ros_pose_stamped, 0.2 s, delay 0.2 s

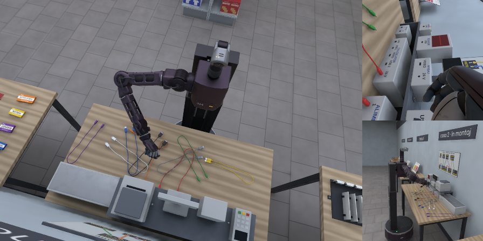R 436 -234 1003, 69 0 -72, 25 94 25, 15, tips 14 20 90, 14 59 91, 5 36 63, -8 34 55, -18 33 50. Base. Camera 739 -66 2210, -43 -4 -90, -22 97 6
pose: {position: {x: 0.4362, y: -0.2343, z: 1.0031}, orientation: {x: 0.166, y: 0.912, z: 0.069, w: 0.368}}
gripper: {position: 0.0150}
thumb: {thumb_x: 0.0140, thumb_y: 0.0199, thumb_z: 0.0904}
index: {index_x: 0.0142, index_y: 0.0588, index_z: 0.0915}
middle: {middle_x: 0.0047, middle_y: 0.0362, middle_z: 0.0625}
ring: {ring_x: -0.0084, ring_y: 0.0342, ring_z: 0.0555}
little: {little_x: -0.0182, little_y: 0.0331, little_z: 0.0498}
base: {forward: 0.0000, left: 0.0000, turn_left: 0.000}

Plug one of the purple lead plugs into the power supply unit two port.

pose: {position: {x: 0.4233, y: -0.2598, z: 0.9960}, orientation: {x: 0.243, y: 0.897, z: 0.095, w: 0.357}}
thumb: {thumb_x: 0.0145, thumb_y: 0.0201, thumb_z: 0.0902}
index: {index_x: 0.0140, index_y: 0.0593, index_z: 0.0910}
middle: {middle_x: 0.0047, middle_y: 0.0362, middle_z: 0.0627}
ring: {ring_x: -0.0084, ring_y: 0.0342, ring_z: 0.0548}
little: {little_x: -0.0180, little_y: 0.0331, little_z: 0.0498}
base: {forward: 0.0001, left: -0.0001, turn_left: 0.000}
